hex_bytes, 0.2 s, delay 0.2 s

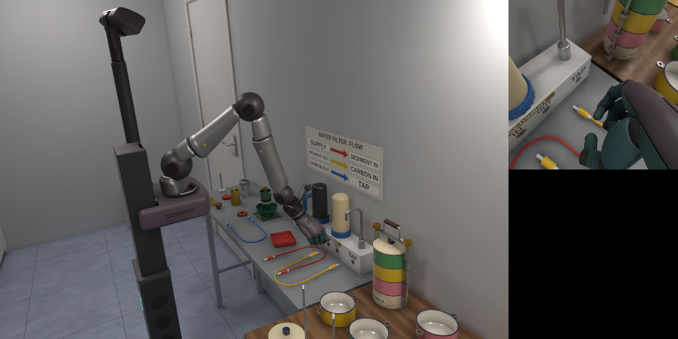R 179 761 1352, 16 90 40, 67 20 -71, 10, tips 17 29 106, 18 65 108, 6 44 74, -10 40 66, -21 39 60. Base. Camera 1701, -3 32 95, 100 9 0

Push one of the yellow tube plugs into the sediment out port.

7AB89988875581B857E5B800800800800800800800800800800800800800800800800800800
